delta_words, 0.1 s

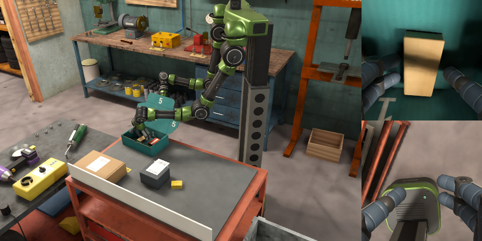R -174 1111 2005, -7 99 -11, -2 10 99, 36, tips 0 -27 146, 12 26 146, -12 26 147. L -290 1113 1651, 14 98 15, -76 0 65, 50, tips 0 34 146, 12 -33 147, -12 -33 147. Base. Camera 1968, -2 52 86, 100 4 0

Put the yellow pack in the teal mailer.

R right 0 tipaway 0 open 1t500499500i500500500m500500500 L up 19 open 1t500500500i500499500m500499500 B500500500
